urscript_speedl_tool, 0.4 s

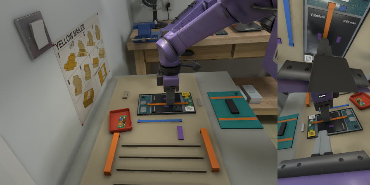R 97 358 678, -7 45 -89, -100 0 8, 0. L 76 414 554, -1 100 0, 7 0 100, 0. Base. Camera 449, -6 55 83, 99 10 0

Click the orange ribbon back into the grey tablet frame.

speedl(in_tool([0.000, 0.000, 0.000, 0.00, 0.00, 0.00]), a=5) # right
rq_move(255) # right
speedl(in_tool([-0.001, 0.001, 0.008, 0.00, 0.00, 0.00]), a=5) # left
rq_move(255) # left
set_base([0.000, 0.000, 0.000])
